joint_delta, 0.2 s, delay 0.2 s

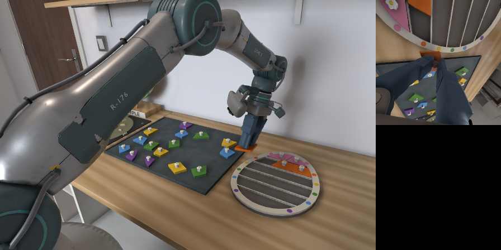R joints -33 57 62 7 78 -86, 550 372 75, -31 -6 -95, -85 -43 31, 13. Torso joints 150. Base. Camera 226 -283 496, 19 88 -43, 97 -24 -7

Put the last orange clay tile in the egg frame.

R564539442538500567496 B500500500
